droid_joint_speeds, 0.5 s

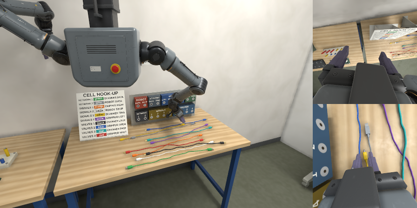R joints 17 54 -54 87 -37 -62 150, 404 -469 48, 22 -48 -85, -91 -42 0, 23. L joints 38 137 -12 135 -77 47 123, 243 438 607, 10 -1 -99, 2 -100 2, 94. Torso joints 624. Base. Camera -850 -263 714, 93 2 -38, 2 -100 0

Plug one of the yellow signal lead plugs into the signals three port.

[0.03, -0.07, -0.12, -0.17, 0.21, 0.07, -0.13, 1.00, 0.00, 0.00, 0.00, 0.00, 0.00, 0.00, 0.00, 0.00, 0.000, 0.000, 0.000, 0.000]
